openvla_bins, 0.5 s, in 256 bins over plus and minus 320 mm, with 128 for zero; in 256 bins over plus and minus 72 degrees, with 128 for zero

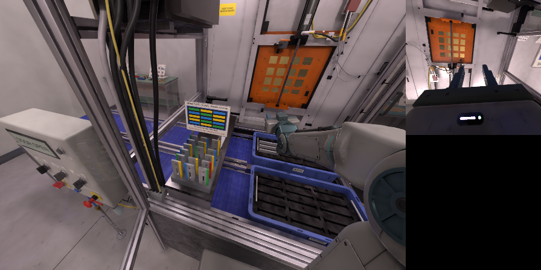R 323 -88 612, 17 -51 85, -97 6 24, 42. Base. Head 16 35. Camera 1615, 0 -81 -58

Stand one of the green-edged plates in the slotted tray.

106 127 113 116 120 113 97 128 128 128 128 128
